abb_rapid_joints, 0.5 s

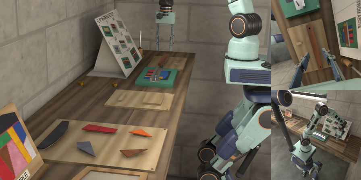R joints 41 24 6 107 -2 49 -123, 404 -276 89, 0 1 -100, 100 -3 0, 55. Torso joints 333. Base. Camera 213 1910 525, 15 -94 -30, -99 -16 2
MoveAbsJ [41.3,24.2,5.6,106.8,-2.4,49.1,-123.1], vmax, fine, tool0;
g_MoveTo 54.6;
Set_torso [333.2];
Set_base [0.0,0.0,0.0];

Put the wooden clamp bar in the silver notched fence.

MoveAbsJ [41.1,25.3,5.5,107.7,-2.7,47.1,-122.7], vmax, fine, tool0;
g_MoveTo 41.6;
Set_base [-0.1,0.1,0.0];
